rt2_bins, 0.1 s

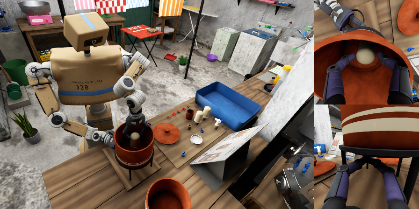R 486 159 102, 68 71 17, 73 -69 -2, 0, tips 0 -6 145, 0 7 146. L 501 173 224, 0 0 -100, -6 100 0, 51, tips 0 34 146, 0 -34 146. Base. Camera 1032 44 907, -70 30 -65, 33 94 9

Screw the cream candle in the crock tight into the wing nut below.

0 128 128 128 128 128 128 255 128 128 128 128 128 128 127 128 128 128 128 128 161 128 124 128 128 131 129 128 128 128
